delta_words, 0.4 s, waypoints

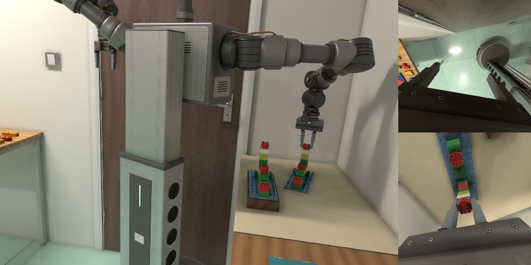R 499 350 1279, 1 100 0, -91 1 42, 30. L -466 71 1540, 0 100 0, 84 0 -55, 110. Base. Camera 496, 1 24 97, 100 -6 0

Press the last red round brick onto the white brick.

R down 1 near 1 tipaway 0 open 15 L right 2 up 1 away 1 tipaway 0 B500500500
